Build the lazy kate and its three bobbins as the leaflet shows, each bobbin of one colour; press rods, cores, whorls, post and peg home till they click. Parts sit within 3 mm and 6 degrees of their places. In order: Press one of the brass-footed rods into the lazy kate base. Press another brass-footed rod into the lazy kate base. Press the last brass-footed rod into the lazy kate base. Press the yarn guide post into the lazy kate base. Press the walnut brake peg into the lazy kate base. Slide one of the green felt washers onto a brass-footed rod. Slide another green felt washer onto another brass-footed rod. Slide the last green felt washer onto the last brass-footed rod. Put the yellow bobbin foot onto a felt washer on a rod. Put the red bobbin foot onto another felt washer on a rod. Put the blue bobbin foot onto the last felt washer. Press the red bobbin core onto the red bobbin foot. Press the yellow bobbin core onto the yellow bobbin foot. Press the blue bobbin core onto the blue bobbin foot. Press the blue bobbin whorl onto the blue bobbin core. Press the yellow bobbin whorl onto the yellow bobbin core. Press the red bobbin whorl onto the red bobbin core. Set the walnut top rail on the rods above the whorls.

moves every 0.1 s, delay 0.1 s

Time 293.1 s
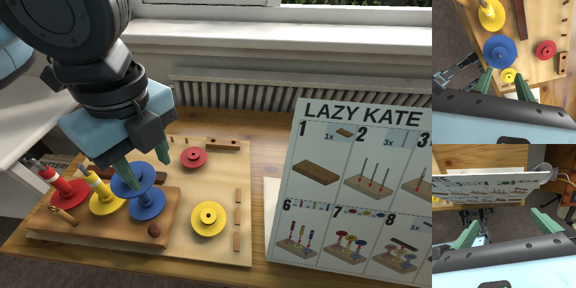C547 R600519276500600499600500506110e636502220 L475561293501600500558499581048e397509276 E497546

L536532494
L531537495
L527540495
L520538496
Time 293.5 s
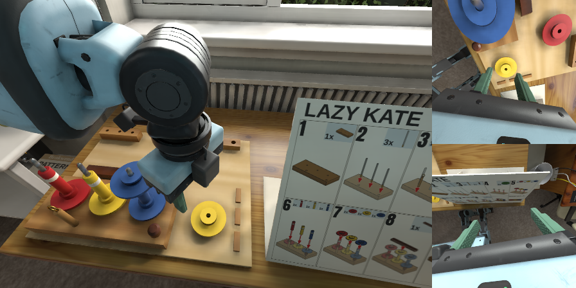C547 R600519276500600499600500506110e636502220 L490576290500600500558500581048e411513284 E497546

L512532498e514514508
L506523499e506508504
L502513500
L500506500
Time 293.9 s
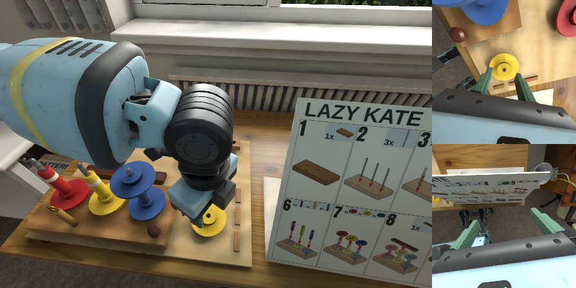C547 R600519276500600499600500506110e636501220 L494588289500600500558500581048e418518288 E497546

hold
L500501500
hold
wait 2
L500506500
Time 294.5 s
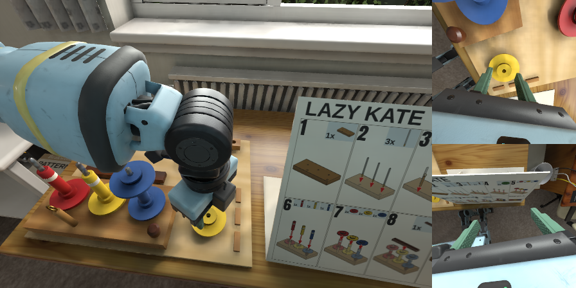C547 R600519276500600499600500506110e636502220 L494589289501600500558499581048e418519288 E497546

L500511500
L500513500
L500512500
L500507500
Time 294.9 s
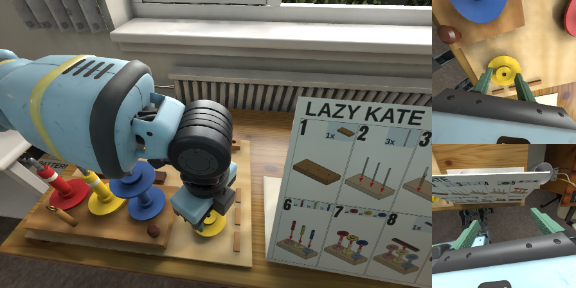C547 R600519276500600499600500506110e636502220 L494594290501600500558500581048e419521289 E497546

hold
hold
L500500500500500500473
hold
hold
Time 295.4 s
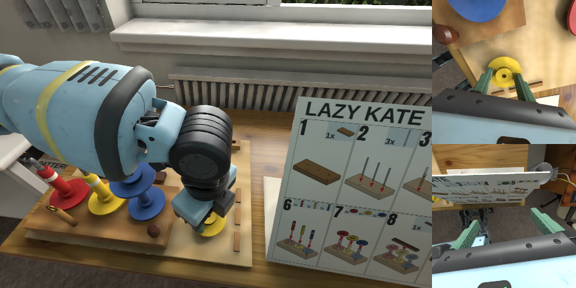C547 R600519276500600499600500506110e636502220 L494595289501600500558499581045e419522289 E497546

hold
hold
hold
L500495500
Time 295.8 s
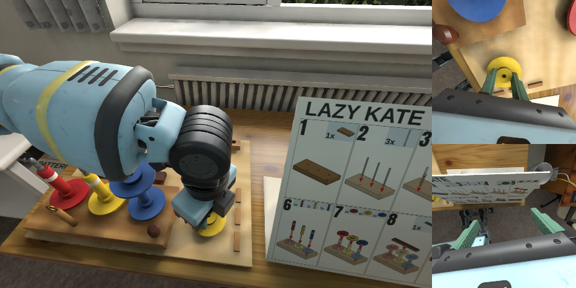C547 R600519276500600499600500506110e636502220 L494595290501600500558499581031e419522289 E497546

L500485500
L497470500
L493457501500499500500e489477491
L488450502500498500500e483472487
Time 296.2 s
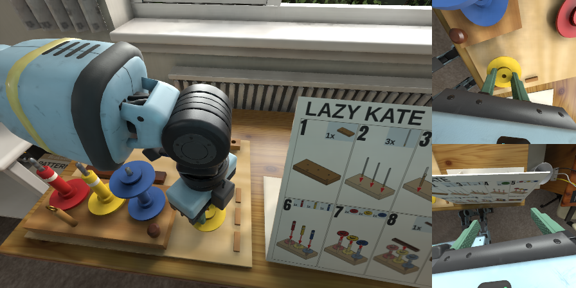C547 R600519276500600499600500506110e636502220 L494586290501600500558499581031e418519288 E497546

L482449503500498500500
L475452504500497500500
L470455505500497500500
L465460505499497500500
